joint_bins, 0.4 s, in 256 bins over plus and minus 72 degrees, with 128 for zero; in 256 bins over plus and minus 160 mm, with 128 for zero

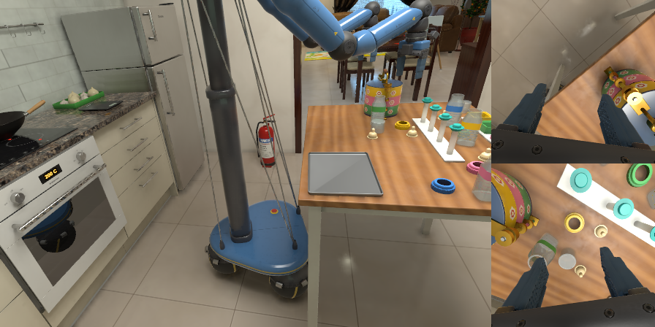R joints -14 40 71 0 -111 168, 634 -79 229, 0 0 -100, 43 -90 0, 70. L joints 11 39 73 0 -113 -168, 633 324 230, -1 0 -100, 38 -92 0, 71. Torso joints 803. Base. Camera -29 -1204 519, -2 88 -48, 99 -4 -10

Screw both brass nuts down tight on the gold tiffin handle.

done
